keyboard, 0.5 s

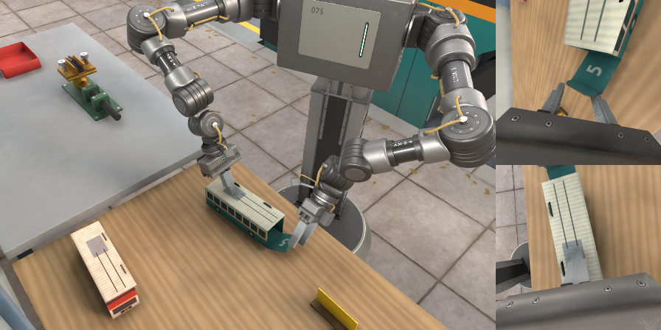R -44 851 796, 31 90 -30, -68 -1 -73, 0. L 135 880 640, -46 76 -45, 53 64 56, 51. Base. Camera 1741, 0 69 73, 100 0 0

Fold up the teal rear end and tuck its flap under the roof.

L> a6 r12 w7 i1 e3 j1
